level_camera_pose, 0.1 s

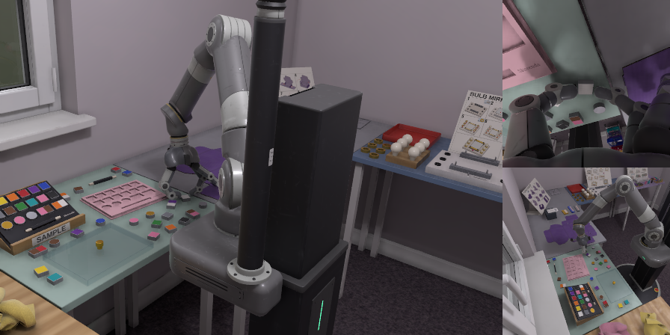R -167 742 1494, 14 98 -13, 88 -6 47, 27, tips 0 -26 158, 30 124 157, 0 24 160, -30 124 157. Base. Camera 756, 3 39 92, 100 -7 0
R458686624514598487588494547027t500500500i500500500m500500500r500500500 B500500500

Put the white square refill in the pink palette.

R458686624514598487588494547020t500505500m500495500
